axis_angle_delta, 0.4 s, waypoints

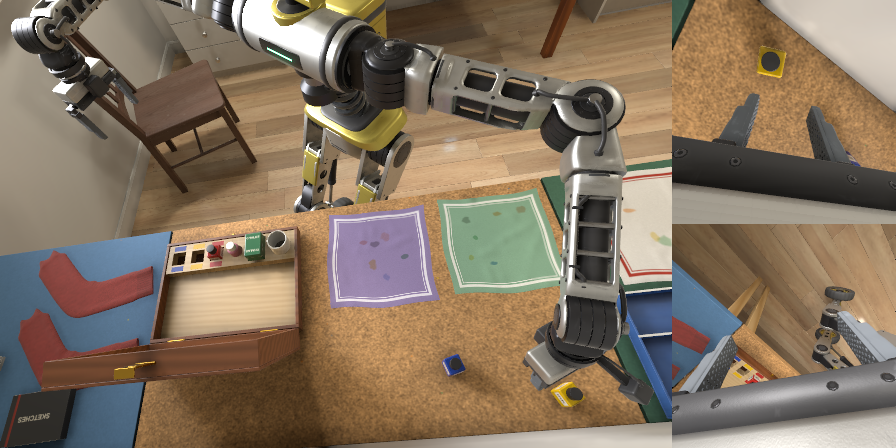R 400 -340 270, 0 0 -100, -95 -31 0, 110. L 229 707 91, 9 22 -97, 93 -37 1, 53. Base. Camera 451 545 793, -26 -42 -87, -66 73 -16

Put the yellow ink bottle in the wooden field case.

right position: 0.0 0.0 0.0
left position: -1.1 3.4 -0.1; rotation: 0.62 -0.05 0.78 1.7
base: 0.0 0.0 0.0
